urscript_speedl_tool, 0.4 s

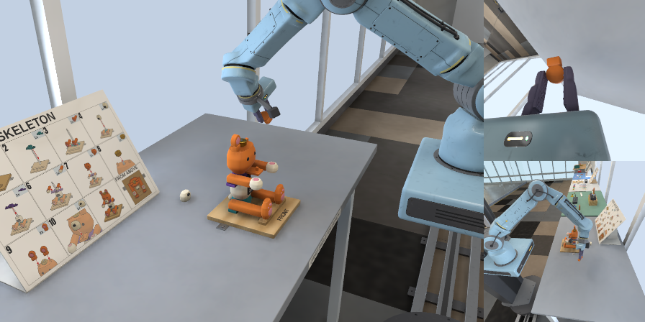R 53 446 1189, 32 84 45, -59 54 -60, 26. Camera 599, 0 44 90, 100 0 0

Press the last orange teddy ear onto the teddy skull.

speedl(in_tool([0.058, 0.039, -0.127, -0.09, 0.45, 1.61]), a=5)
rq_move(193)
